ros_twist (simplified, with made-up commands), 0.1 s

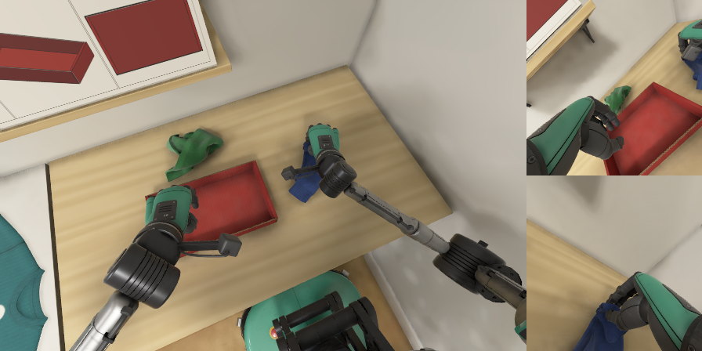R 581 -163 51, 35 -15 -92, 87 -30 38, 4, tips 15 34 125, 22 52 126, 4 53 127, -13 47 121, -28 49 109. L 467 192 178, 7 -2 -100, -97 21 -8, 18, tips 15 -30 124, 21 -63 125, 4 -63 125, -13 -64 122, -28 -66 109. Base. Camera 300 103 676, 35 -14 -93, -38 -93 0

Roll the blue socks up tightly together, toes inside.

right_twist: {linear: {x: -0.013, y: 0.003, z: 0.003}, angular: {x: -0.12, y: -0.25, z: -0.12}}
right_gripper: {position: 0.000}
right_thumb: {thumb_x: 0.000, thumb_y: 0.000, thumb_z: 0.000}
right_index: {index_x: 0.000, index_y: 0.000, index_z: 0.000}
right_middle: {middle_x: 0.000, middle_y: 0.000, middle_z: 0.000}
right_ring: {ring_x: 0.000, ring_y: 0.000, ring_z: 0.000}
right_little: {little_x: 0.000, little_y: 0.000, little_z: 0.000}
left_twist: {linear: {x: 0.000, y: 0.000, z: 0.000}, angular: {x: 0.00, y: 0.00, z: 0.00}}
left_gripper: {position: 0.018}
left_thumb: {thumb_x: 0.000, thumb_y: 0.000, thumb_z: 0.000}
left_index: {index_x: 0.000, index_y: 0.000, index_z: 0.000}
left_middle: {middle_x: 0.000, middle_y: 0.000, middle_z: 0.000}
left_ring: {ring_x: 0.000, ring_y: 0.000, ring_z: 0.000}
left_little: {little_x: 0.000, little_y: 0.000, little_z: 0.000}
cmd_vel: {linear: {x: 0.000, y: 0.000}, angular: {z: 0.00}}
